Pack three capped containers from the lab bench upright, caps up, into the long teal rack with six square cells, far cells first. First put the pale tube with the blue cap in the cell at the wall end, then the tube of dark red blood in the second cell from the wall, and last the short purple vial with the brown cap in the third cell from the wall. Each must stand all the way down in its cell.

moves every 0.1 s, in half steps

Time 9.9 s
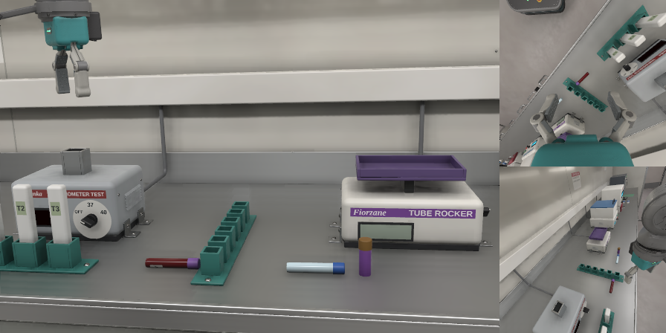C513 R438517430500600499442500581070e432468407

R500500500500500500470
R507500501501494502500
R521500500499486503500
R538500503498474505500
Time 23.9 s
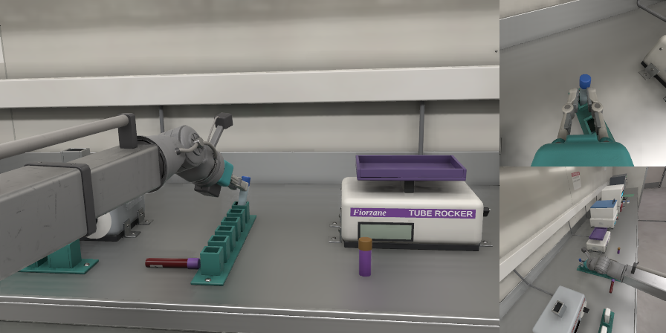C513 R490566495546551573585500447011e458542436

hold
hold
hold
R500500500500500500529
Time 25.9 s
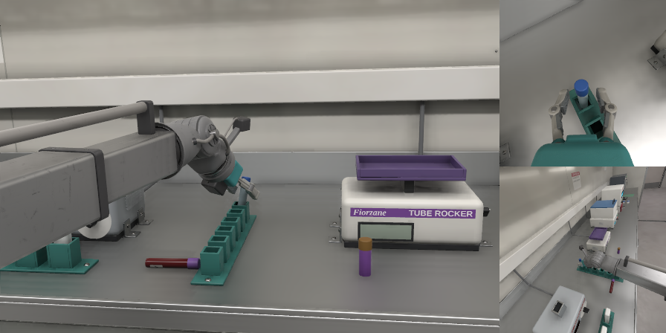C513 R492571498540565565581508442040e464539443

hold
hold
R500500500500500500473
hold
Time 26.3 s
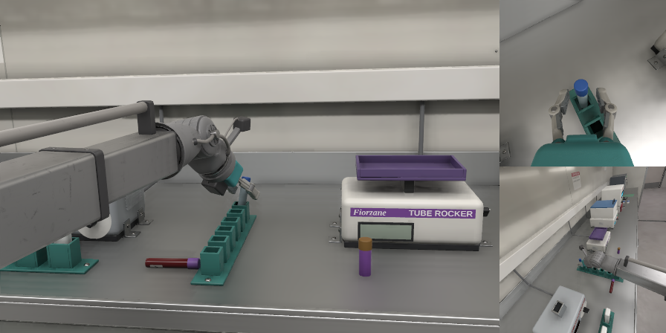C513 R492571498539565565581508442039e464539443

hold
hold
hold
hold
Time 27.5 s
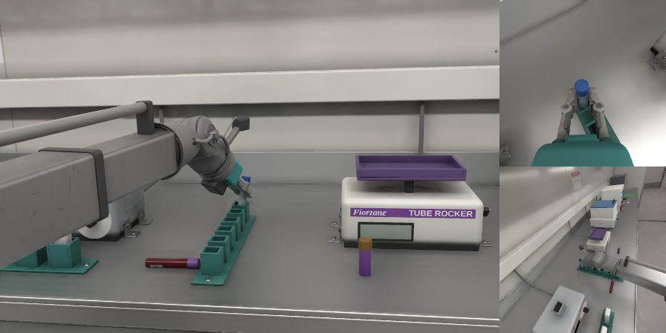C513 R492570498540564566581507442015e463539443

R496484497506500490500
R496480497509500486500
R495476496510500485500
R494476497510500485500
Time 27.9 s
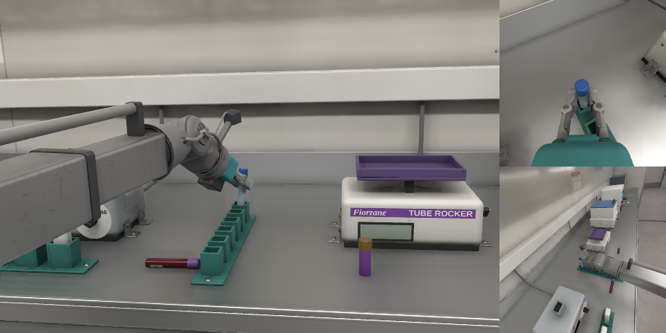C513 R491566497546555569582503443015e460539441

R495476498510500485500
R495476498510500485500
R496480497508500489500
R496486497505500493500
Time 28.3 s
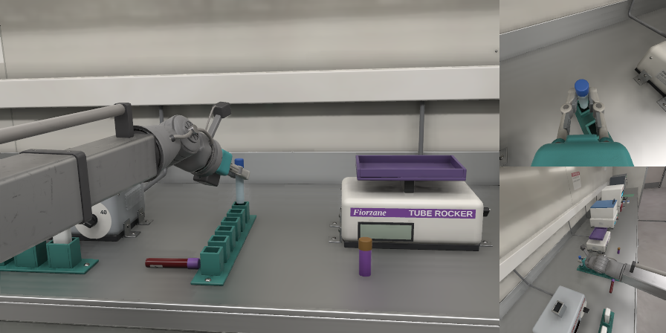C513 R490562496551546572582499443015e457539438

R499492498
R500496500502500499500
hold
hold
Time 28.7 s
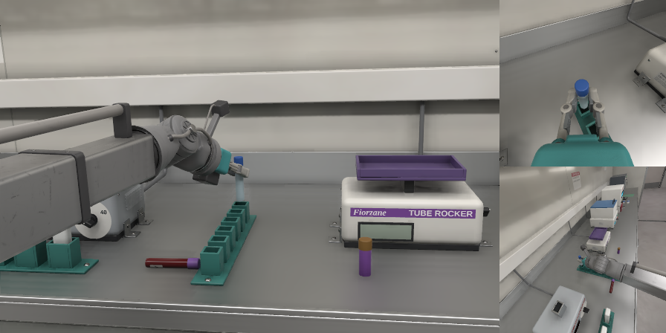C513 R490561496552545573582499443015e456539438

R499502498
R499510498e502510499
R500526500e502526499
R501540502e500540500
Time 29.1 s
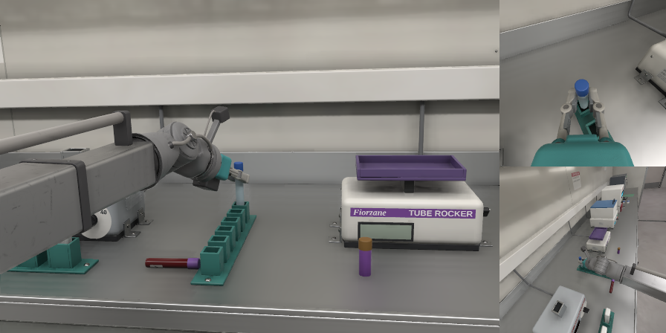C513 R490565496552545573582499443015e456542438

R500542500e500542500
R499532498e502532499
R500514500
R500502500
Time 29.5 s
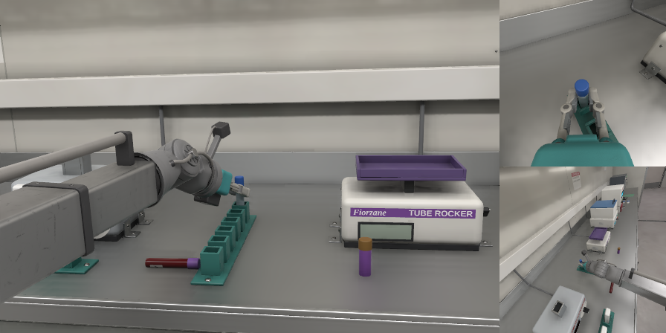C513 R490570496552545573582499443015e456548438

hold
hold
hold
hold
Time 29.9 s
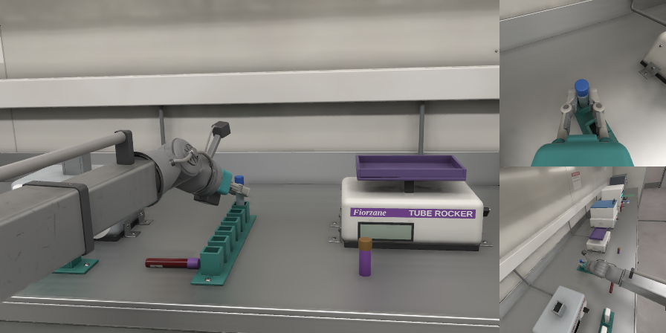C513 R490570496552545573582499443015e456548438

R500502500
R500504500
R500506500
R500506500
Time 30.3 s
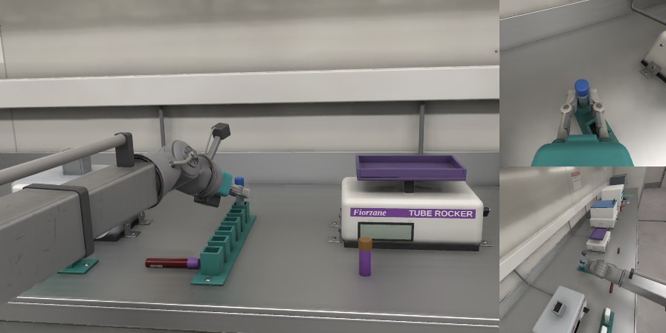C513 R490571496552545573582499443015e456549438

R500506500
R500500500
hold
hold
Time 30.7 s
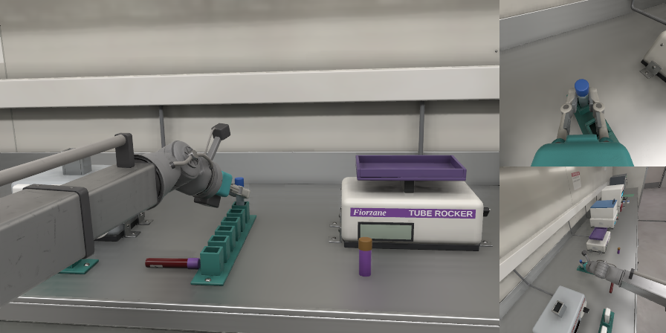C513 R490571496552545573582499443015e456549438

hold
hold
R500500500500500500525
hold
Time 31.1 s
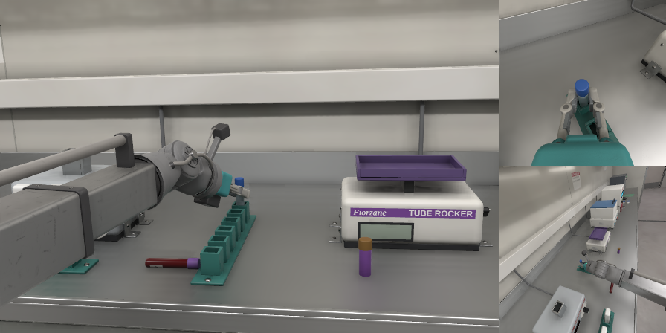C513 R490571496552545573582499443017e456549438

hold
hold
hold
hold
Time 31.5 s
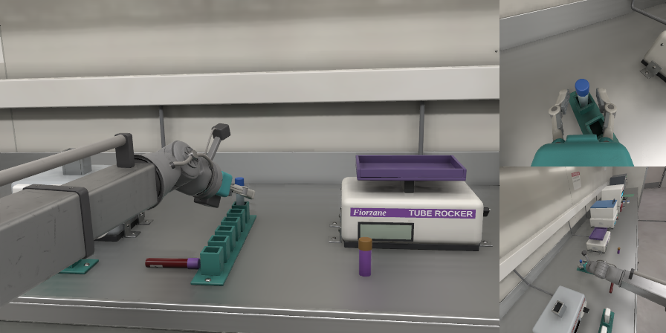C513 R490571496552545573582499443040e456549438

hold
hold
hold
R500496500
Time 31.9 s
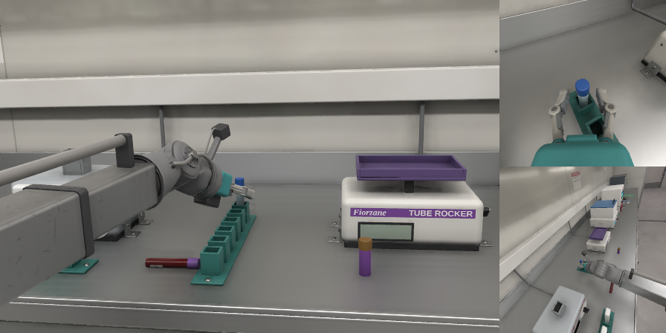C513 R490571496552545573582499443040e456549438

R500484500e500486500
R500470500e500470500
R500456500e499462498
R500446500e499456498
